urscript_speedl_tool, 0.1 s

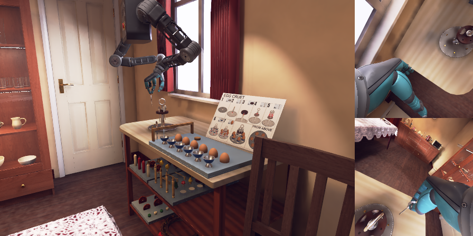R -190 176 1699, 0 100 0, -91 0 -41, 0, tips 15 39 124, 16 54 126, 6 45 62, -10 43 56. L -191 152 1957, -70 71 -9, -70 -70 -15, 96, tips 15 12 123, 21 -106 124, 4 -106 125, -13 -107 122. Base. Camera 436, 0 21 98, 100 1 0

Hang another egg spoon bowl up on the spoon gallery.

speedl(in_tool([-0.064, -0.125, 0.059, 0.00, 0.01, 0.09]), a=5) # right
rq_move(255) # right
set_thumb([0.000, 0.000, 0.000]) # right
set_index([0.000, 0.000, 0.000]) # right
set_middle([0.000, 0.000, 0.000]) # right
set_ring([0.000, 0.000, 0.000]) # right
speedl(in_tool([0.000, 0.000, 0.000, 0.00, 0.00, 0.00]), a=5) # left
rq_move(0) # left
set_thumb([0.000, 0.000, 0.000]) # left
set_index([0.000, 0.000, 0.000]) # left
set_middle([0.000, 0.000, 0.000]) # left
set_ring([0.000, 0.000, 0.000]) # left
set_base([0.000, 0.000, 0.00])
